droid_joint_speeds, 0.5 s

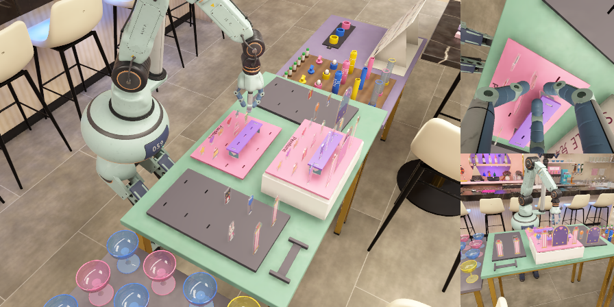R joints -30 9 121 -8 42 37, 320 195 92, -1 0 -100, 100 -2 -1, 23, tips 0 -21 146, 16 10 146, -16 9 146. Torso joints 190. Base. Camera 859 -900 1019, -35 63 -69, 87 50 1

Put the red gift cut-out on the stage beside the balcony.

[-0.21, 0.27, -0.60, -0.01, 0.35, 0.23, 0.83, 0.000, 0.000, 0.000, 0.000, 0.000, 0.000, 0.000, 0.000, 0.000, 0.000, 0.000, 0.000, 0.000]
